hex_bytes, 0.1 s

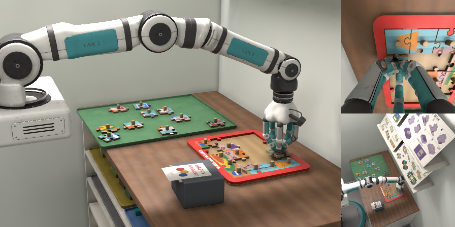R 330 620 1399, 0 100 0, -84 0 54, 5, tips 0 -10 145, 8 -3 145, 6 7 146, -4 12 147, -11 -8 147. Base. Camera 1423, 0 34 94, 100 0 0

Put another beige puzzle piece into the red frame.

81680D7FF7DC7AE88EF81800800800800800800800800800800800800800800800800800800
